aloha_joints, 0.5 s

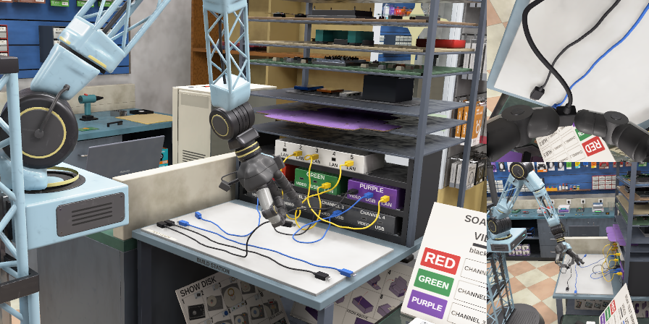R joints 27 33 25 133 -99 33 53, 603 -143 123, 29 -37 -88, 83 55 4, 13, tips 0 -20 158, 30 95 176, 0 16 160, -30 106 172. Torso joints 629. Base. Camera -443 -998 579, 71 67 -23, 69 -72 3
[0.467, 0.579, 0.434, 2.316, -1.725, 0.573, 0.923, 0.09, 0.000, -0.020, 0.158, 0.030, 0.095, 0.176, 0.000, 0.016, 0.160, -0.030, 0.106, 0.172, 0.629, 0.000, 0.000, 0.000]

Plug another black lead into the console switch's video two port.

[0.443, 0.519, 0.540, 2.278, -1.611, 0.423, 0.613, 0.00, 0.000, -0.010, 0.153, 0.030, 0.095, 0.176, 0.000, 0.002, 0.153, -0.030, 0.103, 0.173, 0.629, 0.000, 0.000, 0.000]
